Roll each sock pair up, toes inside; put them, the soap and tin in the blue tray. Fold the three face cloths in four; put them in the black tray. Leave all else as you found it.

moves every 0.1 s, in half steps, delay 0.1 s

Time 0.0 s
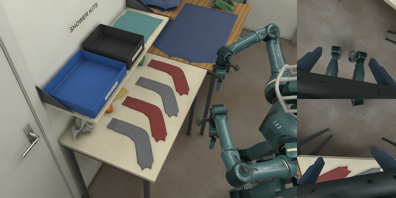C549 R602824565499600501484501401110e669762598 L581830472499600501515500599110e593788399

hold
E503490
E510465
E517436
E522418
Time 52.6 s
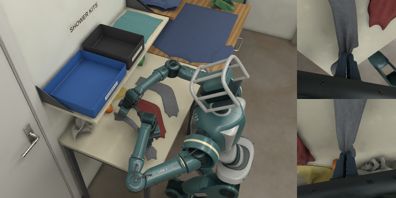C549 R463847523468593515458500409004e535799567 L502847474500600500598500518004e487812403

hold
hold
R499500498
hold
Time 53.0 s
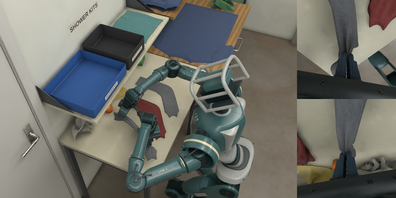C549 R463847523468593515458500409004e535799567 L502847474500600500598500518004e487812403

hold
R498500501
hold
hold
hold
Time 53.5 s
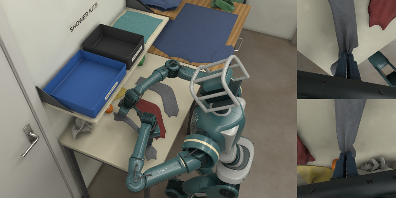C549 R463847523468593515458500409004e535799567 L502847474500600500598500518004e487812403

R509488505 L509486505
R518474511 L517472512e491472519
R530464526 L528464527498500501500
R536464540 L535466541e481460558
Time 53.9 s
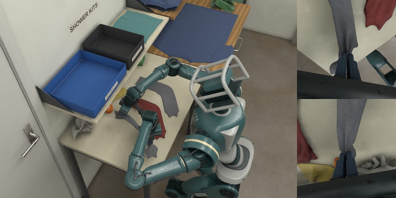C549 R466843525467593515458500409004e536797569 L504843476500600500598500518004e486809405

R535476556 L538478557e482452570
R536490567 L536490567e484456576
R533500571 L533498571e488474583
R533500571 L533500571e492488587
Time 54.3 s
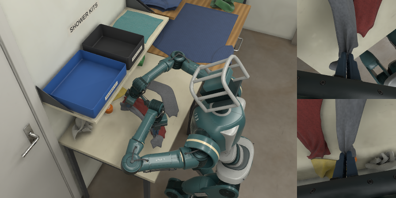C549 R473839537467593515458500409004e543795580 L512839488500600499598500518004e483800419

R533502571 L534502573e496492586
R533500571 L534500573e502488585
R531500572 L533500571
R531500572500500500500 L533500571
